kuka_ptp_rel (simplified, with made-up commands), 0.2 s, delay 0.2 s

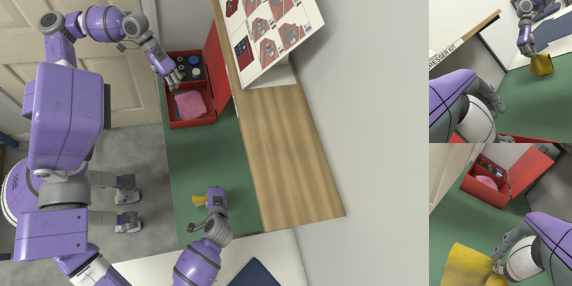R joints 95 56 -73 108 100 -55 -33, 476 -114 141, 2 9 -100, 24 97 9, 0, tips 16 46 123, 23 56 126, 2 48 124, -13 47 122. L joints 138 107 -96 126 -59 62 145, 359 309 272, 15 -19 -97, -61 75 -24, 35, tips 15 -22 124, 21 -72 126, 4 -72 126, -13 -73 121. Torso joints 423. Base. Camera 364 -247 1113, 15 34 -93, 98 -15 11

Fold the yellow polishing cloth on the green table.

R: PTP_REL {A1 -0.08, A2 0.04, A3 -0.14, A4 0.62, A5 -0.76, A6 0.35, A7 1.16}
R: SET_middle({middle_x 0.7, middle_y -1.0, middle_z 0.1})
L: PTP_REL {A1 -0.03, A2 -0.01, A3 -0.07, A4 -0.04, A5 -0.01, A6 -0.04, A7 -0.07}
L: GRIP(35.2)
